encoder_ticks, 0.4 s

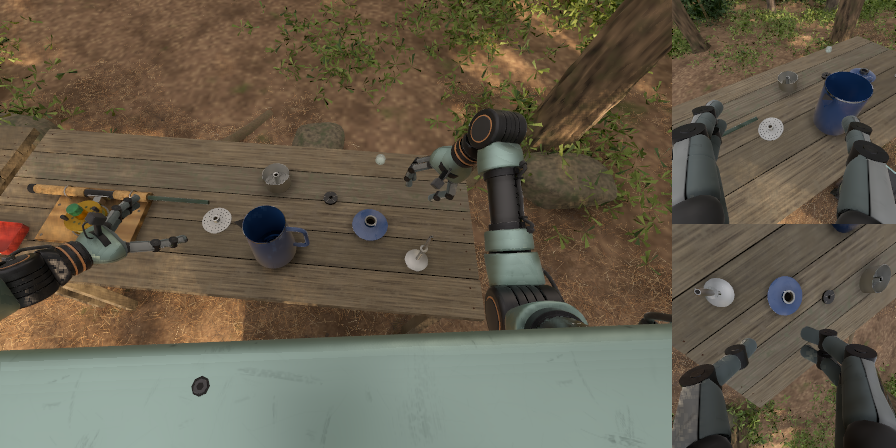R joints 18 11 95 30 -102 -47, 536 -228 250, 15 31 -94, 57 75 34, 49, tips 0 -40 146, 12 26 147, -12 26 147. L joints -41 74 104 -8 16 145, 452 391 269, 72 -48 -50, -61 -79 -12, 126, tips 0 75 145, 12 -74 147, -12 -74 147. Torso joints 919. Base. Camera 117 -1 862, 47 -2 -88, -4 -100 0
2250,2177,3124,2388,889,1512,49,0,-40,146,12,26,147,-12,26,147,1584,2891,3228,1955,2227,3693,126,0,75,145,12,-74,147,-12,-74,147,919,0,0,2048

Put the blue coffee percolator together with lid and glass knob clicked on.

2114,2311,3214,2579,1005,1735,31,0,-29,145,12,20,146,-12,20,146,1584,2891,3228,1953,2226,3695,126,0,75,145,12,-74,147,-12,-74,147,919,0,0,2048
